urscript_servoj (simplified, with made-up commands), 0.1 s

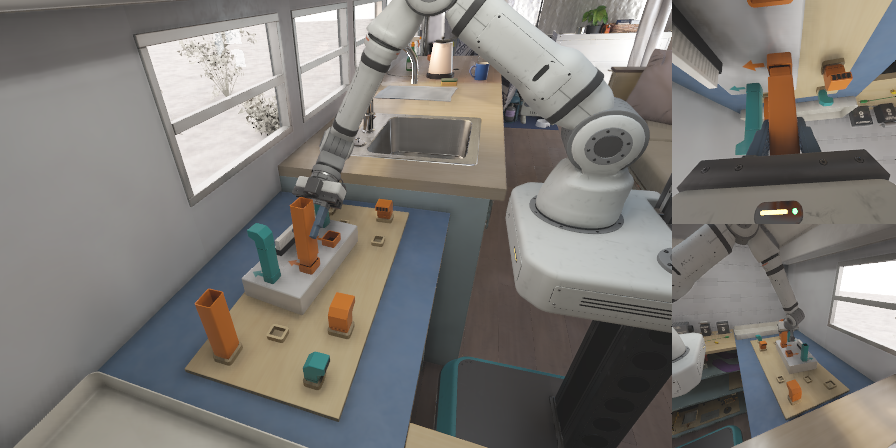R joints 4 46 106 -106 -54 34, 607 131 179, 13 77 -63, -99 16 -1, 34. Torso joints 611. Camera 315 735 628, 28 -79 -55, -95 -30 -6
servoj([0.0770, 0.8072, 1.8565, -1.8500, -0.9401, 0.5933])
rq_move(175)
set_torso([0.611])

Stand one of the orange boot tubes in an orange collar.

servoj([0.0768, 0.8182, 1.8539, -1.8442, -0.9377, 0.5841])
rq_move(188)
